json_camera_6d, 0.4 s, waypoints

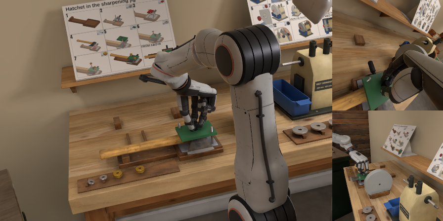R 99 42 1331, 13 89 44, 58 -43 69, 11, tips 20 45 176, 34 77 177, 8 78 178, -15 61 79, -31 59 72. Base. Camera 743, -10 -89 -45
{"arm": {"position": [0.099, 0.042, 1.331], "rotation": [-0.804, -0.163, 0.572, 0.579, -0.433, 0.691], "gripper": 0.011, "thumb": [0.020, 0.045, 0.176], "index": [0.034, 0.077, 0.177], "middle": [0.008, 0.078, 0.178], "ring": [-0.015, 0.061, 0.079], "little": [-0.031, 0.059, 0.072]}, "base": [0.000, 0.000, 0.000]}

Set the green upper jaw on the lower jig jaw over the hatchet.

{"arm": {"position": [0.097, 0.025, 1.322], "rotation": [-0.804, -0.161, 0.572, 0.579, -0.432, 0.692], "gripper": 0.013, "thumb": [0.020, 0.044, 0.176], "index": [0.034, 0.079, 0.177], "middle": [0.008, 0.080, 0.178], "ring": [-0.015, 0.062, 0.079], "little": [-0.030, 0.059, 0.073]}, "base": [0.000, 0.000, 0.000]}
